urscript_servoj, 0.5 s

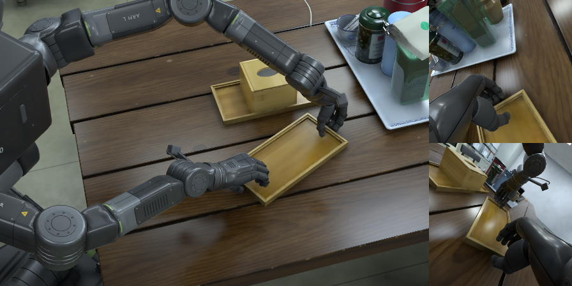R joints 86 -9 -98 63 -117 23 -160, 527 285 777, 14 31 -94, 39 85 34, 30, tips 15 24 124, 21 69 125, 4 69 125, -12 70 122, -27 72 109. L joints -66 137 33 54 100 -52 85, 622 536 773, 1 -19 -98, -31 -93 17, 30, tips 15 -24 124, 21 -69 125, 4 -69 125, -12 -70 122, -27 -72 109. Torso joints 189. Camera 1062 -646 2077, -38 57 -73, 86 51 -5
servoj([1.4943, -0.1578, -1.7032, 1.0922, -2.0336, 0.4055, -2.7846]) # right
rq_move(175) # right
set_thumb([0.015, 0.024, 0.124]) # right
set_index([0.021, 0.069, 0.125]) # right
set_middle([0.004, 0.069, 0.125]) # right
set_ring([-0.012, 0.070, 0.122]) # right
set_little([-0.027, 0.072, 0.109]) # right
servoj([-1.1456, 2.3948, 0.5739, 0.9410, 1.7498, -0.9071, 1.4768]) # left
rq_move(176) # left
set_thumb([0.015, -0.024, 0.124]) # left
set_index([0.021, -0.069, 0.125]) # left
set_middle([0.004, -0.069, 0.125]) # left
set_ring([-0.012, -0.070, 0.122]) # left
set_little([-0.027, -0.072, 0.109]) # left
set_torso([0.189])

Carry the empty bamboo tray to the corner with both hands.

servoj([1.4924, -0.2146, -1.7135, 0.9998, -1.9523, 0.3850, -2.8628]) # right
rq_move(201) # right
servoj([-1.1117, 2.4103, 0.5232, 1.0064, 1.7497, -0.8896, 1.5343]) # left
rq_move(177) # left
set_thumb([0.015, -0.025, 0.124]) # left
